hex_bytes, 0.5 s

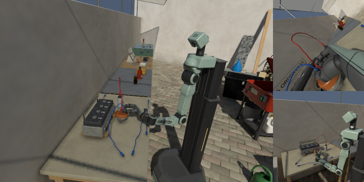R -69 725 1239, -100 0 1, 1 -8 100, 24, tips 20 34 149, 31 78 150, 8 77 150, -13 49 80. Base. Camera 870, 2 40 91, 100 -4 0

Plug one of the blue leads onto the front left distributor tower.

8078008047FF80B7FDD6F8017EE8017FE7938068017B9800800800800800800800
